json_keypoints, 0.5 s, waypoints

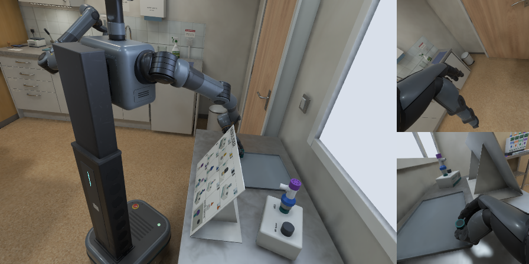R 479 -446 841, 16 -74 -65, -98 -21 0, 22, tips 17 25 123, 25 64 125, 6 63 125, -13 40 67. L 343 494 1263, 0 0 -100, -100 0 0, 96, tips 17 13 122, 29 -106 123, 6 -107 125, -18 -107 121. Base. Camera -502 -782 1526, 72 47 -50, 58 -81 8
{"right": {"points": [460.3, -357.7, 920.0, 499.6, -442.0, 841.3, 458.6, -450.8, 841.5], "thumb": [17.0, 25.3, 123.4], "index": [25.0, 64.0, 124.8], "middle": [5.6, 63.5, 125.1], "ring": [-13.1, 40.1, 66.6]}, "left": {"points": [342.8, 494.0, 1383.3, 284.7, 493.9, 1263.3, 400.7, 493.9, 1263.3], "thumb": [16.9, 12.7, 121.9], "index": [29.1, -106.0, 123.5], "middle": [5.6, -107.0, 124.6], "ring": [-18.0, -107.0, 121.0]}, "base": [0.0, 0.0, 0.000]}

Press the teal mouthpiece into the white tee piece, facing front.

{"right": {"points": [460.7, -356.5, 930.2, 490.6, -443.6, 852.4, 468.5, -448.1, 852.3], "thumb": [18.9, 45.7, 117.7], "index": [23.6, 53.0, 121.4], "middle": [5.6, 52.1, 120.5], "ring": [-13.1, 40.1, 63.6]}, "left": {"points": [342.6, 493.6, 1383.5, 284.6, 493.6, 1263.5, 400.6, 493.5, 1263.5]}}
